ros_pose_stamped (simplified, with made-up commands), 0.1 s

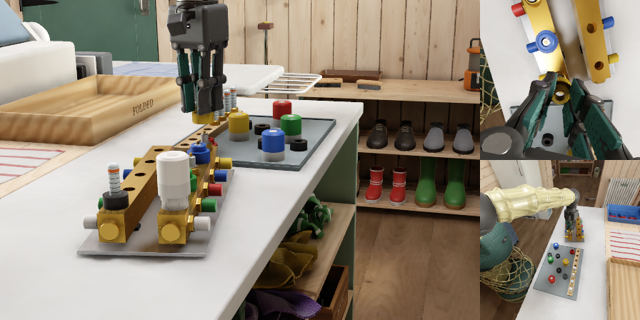R 698 100 134, -1 0 -100, 86 -51 -1, 20. Camera 471 1144 350, 15 -95 -28, -99 -15 -2
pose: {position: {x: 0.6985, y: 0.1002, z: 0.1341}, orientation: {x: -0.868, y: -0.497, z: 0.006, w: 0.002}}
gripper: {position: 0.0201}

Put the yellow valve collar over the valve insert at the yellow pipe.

pose: {position: {x: 0.6988, y: 0.1012, z: 0.1286}, orientation: {x: -0.834, y: -0.552, z: 0.003, w: 0.006}}
gripper: {position: 0.0000}
